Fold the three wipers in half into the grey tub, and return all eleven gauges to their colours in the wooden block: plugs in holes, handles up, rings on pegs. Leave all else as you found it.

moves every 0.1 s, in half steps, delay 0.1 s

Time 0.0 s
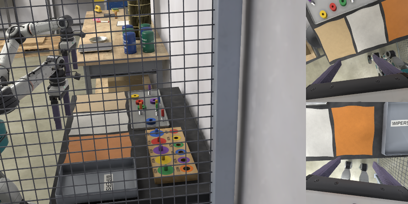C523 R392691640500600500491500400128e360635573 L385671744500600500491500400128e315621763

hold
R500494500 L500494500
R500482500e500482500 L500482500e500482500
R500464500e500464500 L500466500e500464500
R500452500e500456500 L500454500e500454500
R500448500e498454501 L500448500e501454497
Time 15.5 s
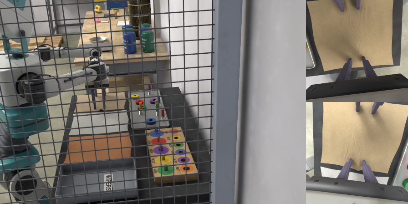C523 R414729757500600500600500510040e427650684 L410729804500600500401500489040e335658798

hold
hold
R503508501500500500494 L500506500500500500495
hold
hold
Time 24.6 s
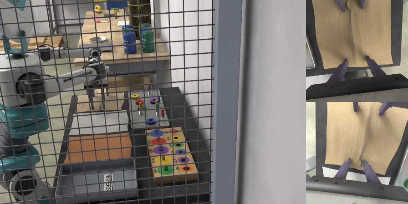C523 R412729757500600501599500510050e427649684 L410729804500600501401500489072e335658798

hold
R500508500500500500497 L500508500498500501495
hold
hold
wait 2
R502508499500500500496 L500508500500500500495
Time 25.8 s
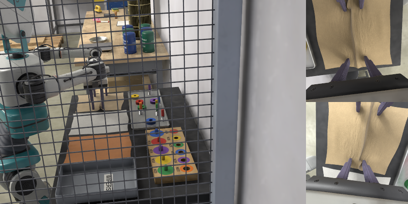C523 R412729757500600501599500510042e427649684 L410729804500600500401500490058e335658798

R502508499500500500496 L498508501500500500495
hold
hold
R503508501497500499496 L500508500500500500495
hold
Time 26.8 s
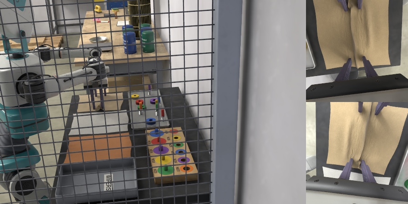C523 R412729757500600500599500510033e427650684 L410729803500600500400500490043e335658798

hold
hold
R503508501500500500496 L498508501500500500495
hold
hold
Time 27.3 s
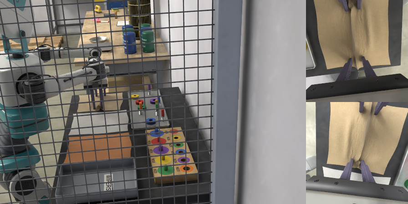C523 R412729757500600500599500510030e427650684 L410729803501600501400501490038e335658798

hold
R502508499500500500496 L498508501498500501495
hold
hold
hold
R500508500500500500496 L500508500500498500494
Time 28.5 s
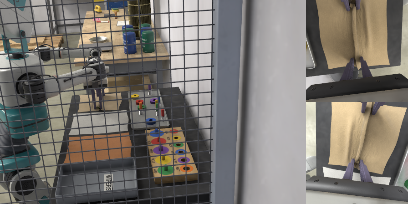C523 R412729757500600501599500510020e427650684 L410729803501600501401501490024e335658798

hold
R502508499500500500497 L500508500498500501495
hold
hold
L498508501500500500497
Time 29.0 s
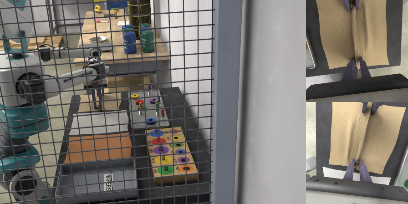C523 R412729757500600501599500510018e427650684 L410729803500600500401500490019e335658798

hold
hold
R502508499500500500496 L498508501498500501497
hold
R502508499499500498496
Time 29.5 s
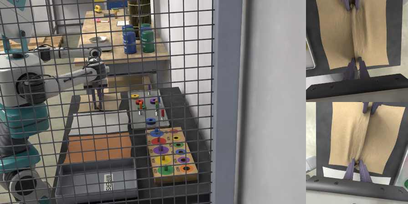C523 R412729757500600501599500510018e427650684 L410729803500600500400500490015e335658798

hold
R503508501
R503508501500500500497
hold
R503508501500500500490 L498508501501500502493
L498508501501500502493
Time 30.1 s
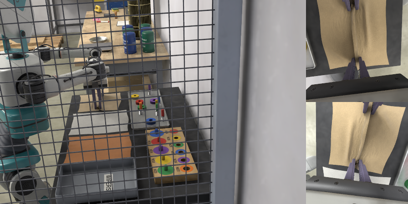C523 R412729757500600501599500510007e427650684 L410729803500600500400500490015e335658798

L498508501500500500493
hold
L498508501498498501494
Le500492500
L500508500500500500495
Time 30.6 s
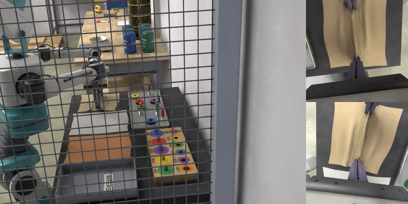C523 R412729757500600501599500510003e427650684 L410729803500600500401500490003e335658798

hold
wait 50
R503506498 L498504501
R503502498 L498502501
R503496498 L498496501
R502488499 L498486501
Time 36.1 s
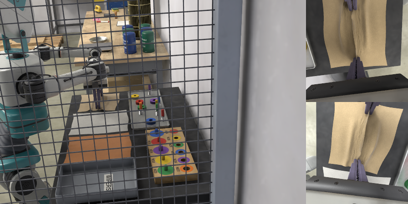C523 R412729757500600501599500510003e427649684 L410729803501600500401501490002e335657798

R502480499 L499478503
R502474499 L498472501
R502466499 L500466500
R500462500 L500462500
R500456500 L498456501
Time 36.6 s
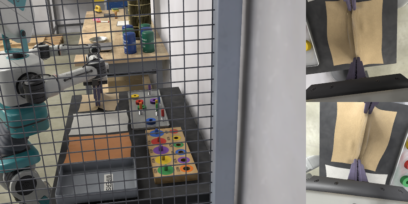C523 R412723757500600501599500510003e427646683 L410723803501600500401501490002e334654798

R502452499 L498450501499500503500
R501448497 L498448501
R501446497498500501500 L497448499
R500446500e492468505 L497446499
R500446500497500499500e489464505 L498446501
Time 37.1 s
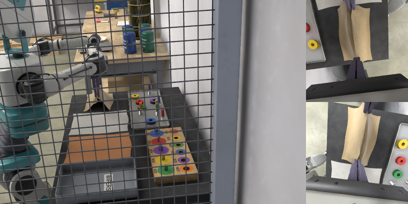C523 R412709757500600501599500510003e427640683 L410709803500600500401500490002e335649798

R501448497 L498446501
R501448497 L498446501
R502448499 L498446501
R500448500 L498448501500500500500
R500454500 L497454502
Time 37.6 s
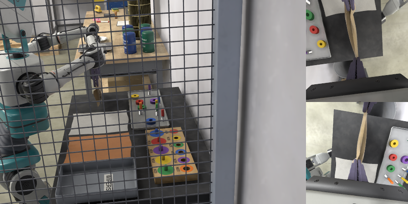C523 R413693757500600500600500510003e425631683 L409692803500600500401500490002e336641797

R502462499 L498462501
R502470499 L500470500
R501476497 L498476501
R499484498 L499484503
R500492500 L501490502
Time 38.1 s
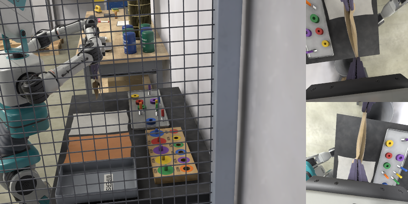C523 R413683757500600500599500510003e423627683 L409683803500600499401500490002e337637796

Le499490498
R502500499
L498500501
hold
hold
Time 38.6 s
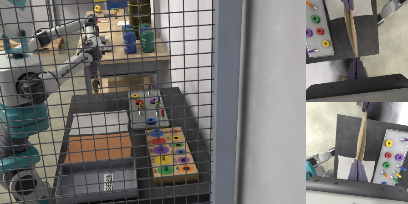C523 R413683757500600500599500510003e423627683 L409682803499600500401499490002e337636796

hold
hold
hold
hold
hold
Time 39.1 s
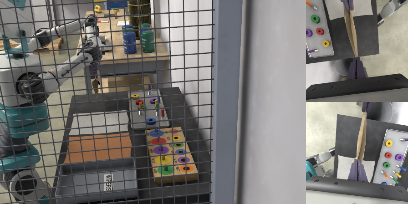C523 R413683757500600500599500510003e423627683 L409682804500600500401499490002e337636796

R499498498499500496500 L500498500501500497500
R501494497500500493500 L500496500502500492500
R502490499500500486500 L500492500502500484500
R503488498503502479500e492474498 L503488501503500479500
R502486496502500474500e487468499 L504486499502500474500
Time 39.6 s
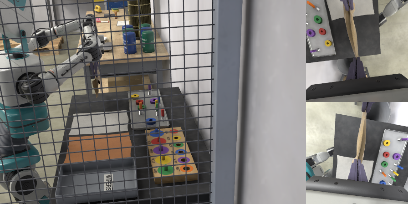C523 R413681757508600500599492510003e422624683 L409681803508600501401508490002e331637799

R505484497501500473500 L503486498503500472500
R503486498501500473500 L503486501503500472500
R503484498503500472500 L503484501503500472500
R503484498503500472500 L504484499503500472500
R502484496502500474500 L503484498504500473500
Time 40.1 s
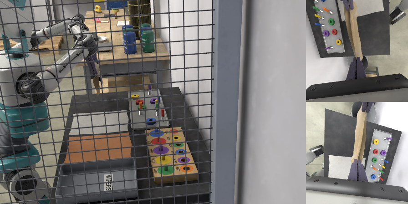C523 R414677756534594503594466509003e417617684 L410677803533594503406533491002e316641804

R502488496502500477500 L502486499502500477500
R503490498501502483500 L503490501502500482500
R502492499500502488500 L503492501501500487500
R502496499500500493500 L500496500500500493500
L500498500499500496500
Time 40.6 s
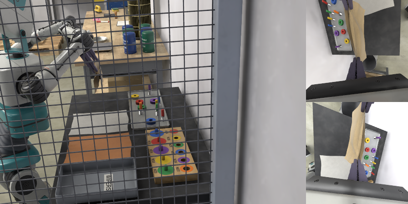C523 R415674756549587505586450508003e414614685 L410674803549587505413549492002e308643806

hold
hold
hold
hold
B499500499
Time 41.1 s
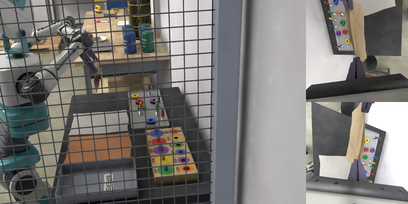C523 R415674756550587505586450508003e414614685 L410674802550587505414550491002e307644806

B499500495
B500500488
B501500481
B500500475
R501500497 L502500499 B500500468
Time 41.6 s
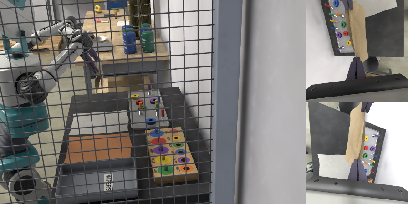C523 R418674752550587503586450504003e414614680 L416674799550587502413550495002e314644807

B500500461
B500500455
R503500498 B500500450
B500500445
L502500499 B500500440
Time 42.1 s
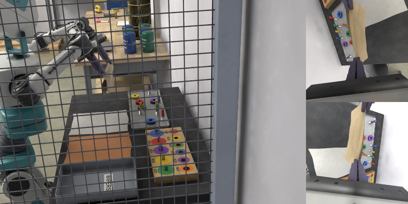C523 R429674737550587496586450492003e415614668 L434674784550587495414550508002e333644807

B500500435
B500500430
B500500427
R499500498 B500500424
B500500422
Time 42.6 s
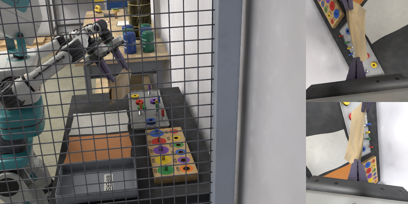C523 R442674709547587483581450470003e411614645 L459674753547587483418550529002e367644800

B500500420
B500500418
B500500417
B500500417
B500500418
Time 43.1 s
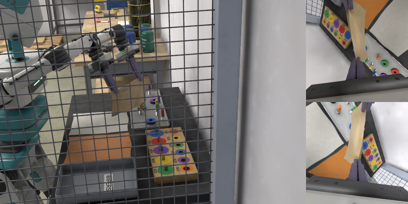C523 R448674667538587468567450444003e395614616 L478674703538587468433550555002e411644776

B500500419
B500500420
B500500422
B500500424
B500500427
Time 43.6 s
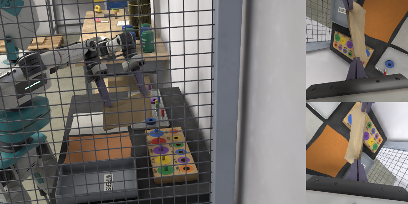C523 R442674634528587459549450428003e379614600 L481674660528587459451550572002e434643752

B500500431
B500500436
B500500441
B500500445
B500500450
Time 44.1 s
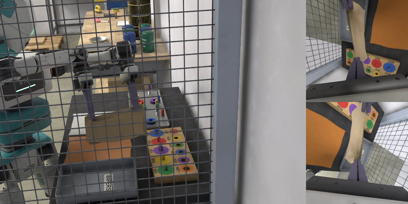C523 R427674603516587453527450418003e355614588 L471674617515587453473550582002e453643716

L501500502 B500500456
B500500463
R501500502 B500500469
B500500475
L501500502 B500500482
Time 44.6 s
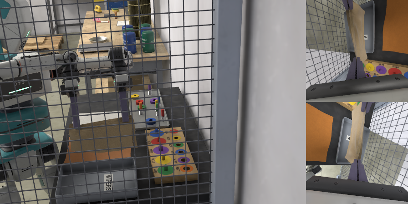C523 R416674590509587451515450415003e345614585 L462674598509587451484550585002e458644701

R501500502 L502500503 B500500489
hold
hold
hold
hold
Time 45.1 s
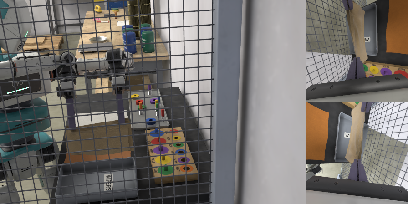C523 R413674587507587451512450414003e342614585 L460674593507587450488550586002e459644696

R500500500
hold
hold
hold
hold
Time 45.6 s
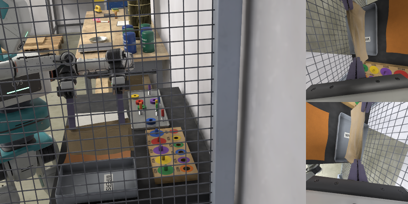C523 R413674587507587450512450414003e342614585 L460674593507587450488550586002e459644697

hold
hold
hold
hold
hold
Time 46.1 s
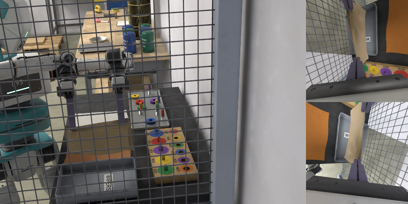C523 R413674587507587450512450414003e342614585 L460674593507587450488550586002e459644696

hold
hold
hold
R498502494 L500502493
R497504485 L499504484
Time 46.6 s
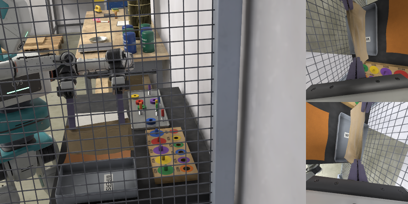C523 R413674587507587450512450414003e342614585 L460674593507587450488550586002e459644696

R496508472 L496510472
R495512463500502500500 L496512462500502500500
R494516454 L495514453
R494518447500502500500 L495518446499502498500
R493520442 L495520441499502498500
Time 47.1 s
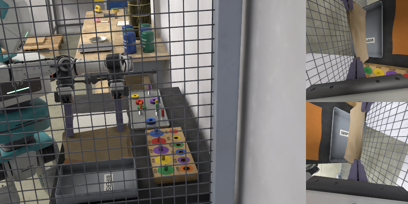C523 R412678576506587450511450414003e339616578 L458678581506587451489550586002e457644686

R496520443500502500500 L497520440
R497520445500502500500 L498522442499502498500
R498522446 L499522443
R499524451500502500500 L500522450499502498500
R499522455e492508488 L501522454
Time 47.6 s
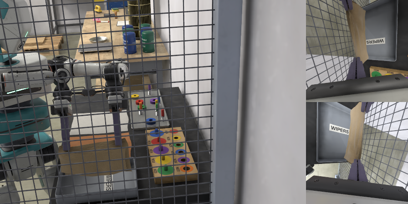C523 R411683562506587451510450414003e336620573 L458684567505587451491550586002e455646674

R501522461498502501500 L501522458
R501522466 L505522463
R502524470 L504522469500502500500
R502524474 L502522474
R502524482 L502522482
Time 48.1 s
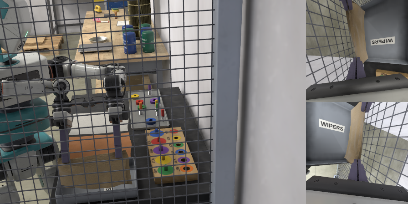C523 R411690552505587450509450414003e335624570 L458690557504587451492549587002e450648664

R501522487 L503524486
R499524496 L501524494
R498524501 L500522500e503504508
R500522507 L500522507
R499522513 L500522514
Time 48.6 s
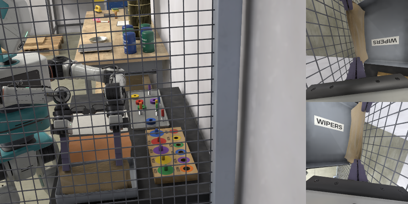C523 R412696550505586450509450414003e335627569 L458696555505587451492550586002e449650662

R499522520 L500522519
R498520523 L498520523
R496520527 L497518528
R495518529 L496518531
R496518534 L498520533500500500500
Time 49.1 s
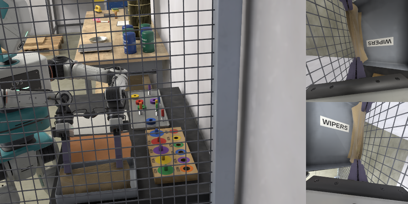C523 R411702556505586450509450414003e336630569 L458702561505587450492550586002e452653668

R496518534 L498520533
R496520534e508500509 L498520533
R496520531 L498520533
R498520530 L498520530
R497522528 L497522528
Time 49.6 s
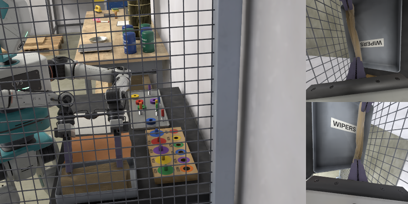C523 R410707565505586450509450414003e339631571 L457707570505586450492550586002e455656677

R497524528 L497524528
R496524527 L498522526
R497524524 L499524524
R497524524 L498524523
R498522523 L498524523
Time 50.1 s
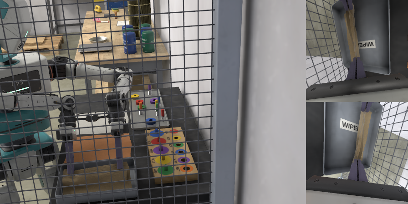C523 R409714572505586450509450414003e342634573 L456714577505587450492550586002e457659685

R497522521 L498524523
R497522521 L499522520
R497522521 L499520520
R499520520 L499520520
R498518518 L499518520
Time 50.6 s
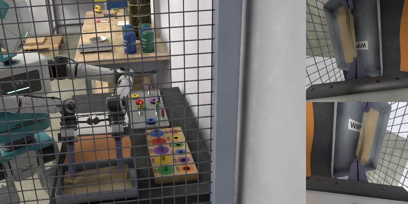C523 R409720578505586450509450414003e344637575 L456720583505587450492550586002e457661691

R498516518 L498516518
R496514519 L498514518
R497510517e505500508 L499510517e501496516
R499508513e505498508 L500508514e502494513
R499506510 L499506510
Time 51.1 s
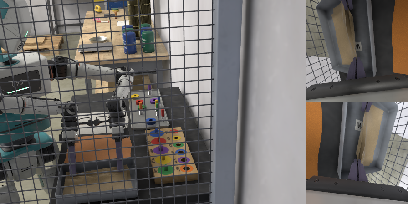C523 R408724583505586450509450414003e346639577 L455724588505587450492550586002e457662696

R499504506 L499504506
R499502503 L499502503
hold
hold
R500500500500500500509 L500500500500500500510
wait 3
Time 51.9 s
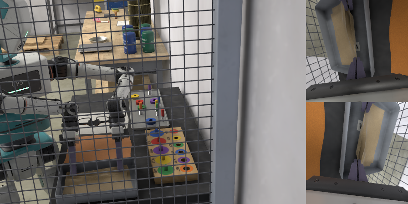C523 R408724584505586450509450414004e347639578 L455724589505587450492550586008e458662697

hold
hold
R500498500500500500510 L500500500500500500510
hold
L501498502
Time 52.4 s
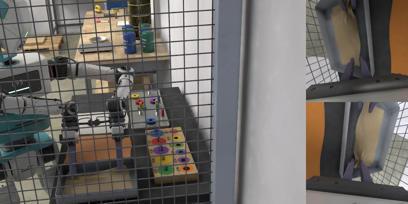C523 R408724584505586450509450414022e347639578 L455724589505587450492550586022e458662697

R498498501
R499498503 L500496500
R501494504 L499494503
R501492504 L499492506
R500488507 L498488508
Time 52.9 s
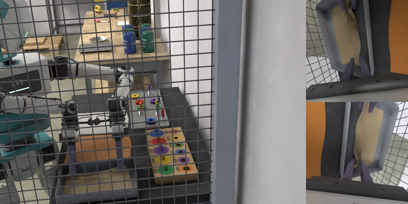C523 R408723585505586450509450414022e347639578 L455723590505587450492550586022e458662698

R499484510 L498482508
R499478513 L498478511
R497476514 L500476514
R498474516 L498474516
R498470516 L497472517
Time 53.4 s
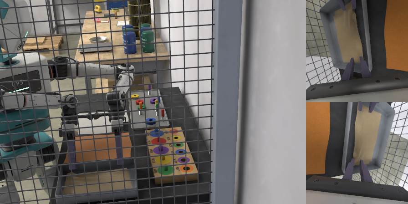C523 R408718588505586450509450414022e347636579 L455718593505587450492550586022e458660701

R498468518 L498468518
R497466521 L499464520
R496462519 L495462522
R495460518503498501500e494474502 L490460525503498501500
R489462517509492503500e483472489 L485462529509490503500
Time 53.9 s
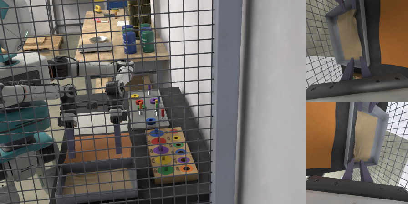C523 R407707594505587451509450414022e347630581 L453707599505587451491550586022e458655707

R487466516513486506504 L479466533513484506503
R484472513516482506500 L472474538516482506500
R482476512517482508514 L470478541517482508514
R479480512517482508500 L467480541517482508500
R479484512516482506511 L464484543517482508519
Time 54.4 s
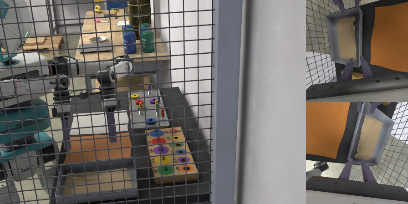C523 R402699598507593465526465410036e340627574 L446700610507593464474536589036e458651706

R478490510516482506500 L464488543518482505500
R477492508517484508510 L462492544519484507510e502484489
R477496505517484508500 L463496541517484508500e502484489
R477498505516482506510 L463500539517482508510
R480502506516482506500 L465502535516482506500
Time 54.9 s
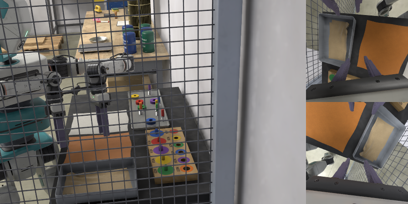C523 R397697600506598480541479411065e334628568 L437697620506598479459522588065e459648704

R482504505514482507509 L469504533516482506508
R484506505514484507500 L475506528516484506500
R488506503513486506500 L482506519514486507500
R492508503512488504500 L487506513513488506500
R496506501509490503500 L490508511511490505500
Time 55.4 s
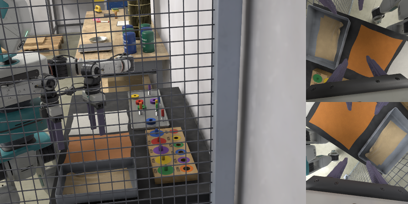C523 R392699601502600495556495418075e329633562 L430699628502600495443505582074e459647699

R497506502508492504500 L493506507507492503500
R497506502505494504500 L498506504506494501500
R498504501504496502500 L499504503504496502500
R500502500503498501500 L498502501504498502500
hold
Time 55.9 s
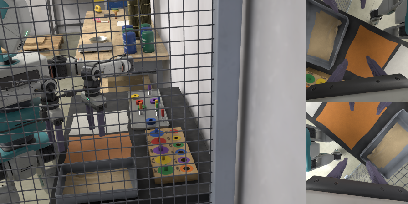C523 R392700601500600500561501421075e328635561 L429700629500600500439500579074e459648697

L500500500500500500500
hold
hold
hold
B500500505
